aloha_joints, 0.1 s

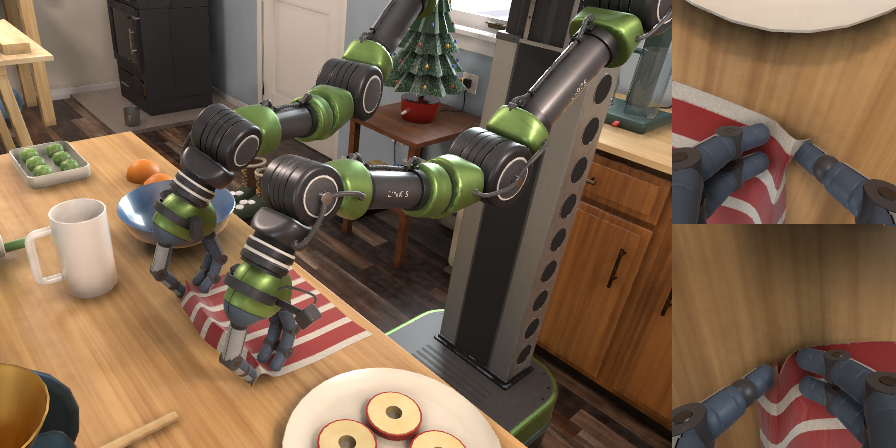R joints -20 51 47 -16 -60 -155, 775 2 17, 1 0 -100, -100 3 -1, 15, tips 0 -15 145, 12 18 146, -12 18 146. L joints -3 44 60 -10 -65 -165, 781 207 17, 0 0 -100, 98 20 0, 17, tips 0 16 145, 12 -19 147, -12 -18 146. Torso joints 556. Camera 1063 663 532, -57 -66 -50, -78 63 6
[-0.047, 0.768, 1.049, -0.181, -1.134, -2.874, 0.14, 0.000, 0.016, 0.145, 0.012, -0.019, 0.147, -0.012, -0.018, 0.146, -0.347, 0.892, 0.814, -0.275, -1.051, -2.713, 0.12, 0.000, -0.015, 0.145, 0.012, 0.018, 0.146, -0.012, 0.018, 0.146, 0.556]

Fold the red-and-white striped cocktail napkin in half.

[-0.048, 0.752, 1.066, -0.180, -1.140, -2.873, 0.07, 0.000, 0.011, 0.145, 0.012, -0.014, 0.147, -0.012, -0.013, 0.146, -0.350, 0.875, 0.834, -0.278, -1.059, -2.711, 0.06, 0.000, -0.010, 0.145, 0.012, 0.014, 0.146, -0.012, 0.014, 0.146, 0.556]
